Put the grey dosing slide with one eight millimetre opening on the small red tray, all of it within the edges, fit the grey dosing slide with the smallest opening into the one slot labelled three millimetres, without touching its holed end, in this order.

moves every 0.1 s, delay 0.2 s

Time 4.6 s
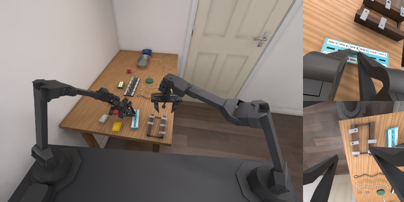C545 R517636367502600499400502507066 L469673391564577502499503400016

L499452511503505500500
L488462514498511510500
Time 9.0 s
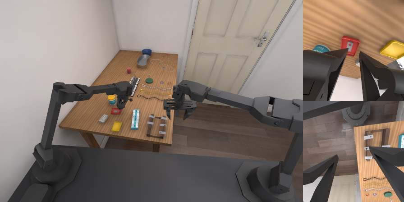C545 R534637353502600499400502507066 L447666400466594503491500400030

L577486467500508481500
L577489467499507482500
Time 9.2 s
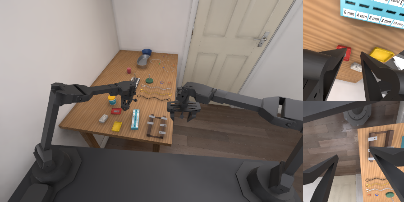C545 R536637352502600499400502507066 L461663393476597504486501401030

L577491467499507483500
L576496467498507484500
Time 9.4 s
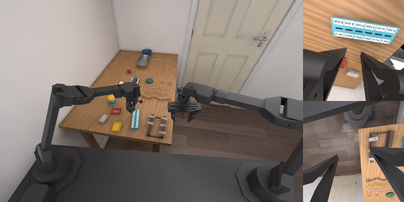C545 R537637352502600499400502507066 L472662388486599504482501402030

L572500468498506486500
L562504473498505489500
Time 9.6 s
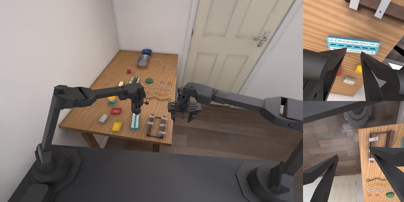C545 R537637352502600499400502507066 L480662384492600503479501402030

L550506479
L534504487
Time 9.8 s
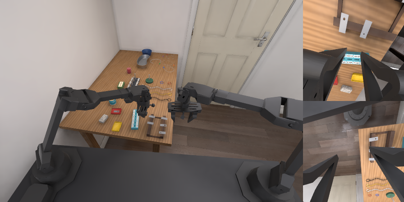C545 R537637352502600499400502507066 L490663379498600502476501403030

hold
hold
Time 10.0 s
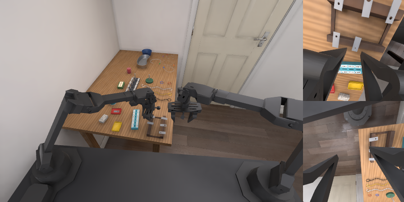C545 R537637352502600499400502507066 L498666375501600500475501403030

L506494500
hold
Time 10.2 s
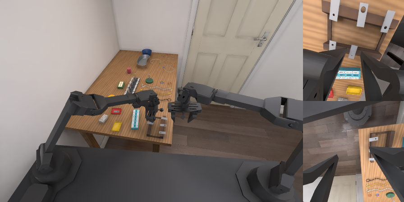C545 R537637352502600499400502507066 L500666374502600500474501403030

hold
hold
L503502500501500499497
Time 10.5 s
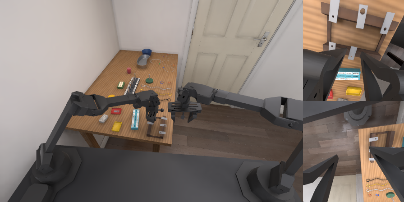C545 R537637352502600499400502507066 L500666375502600500474501403030

L501511499
L500517499
L500518498500500500500
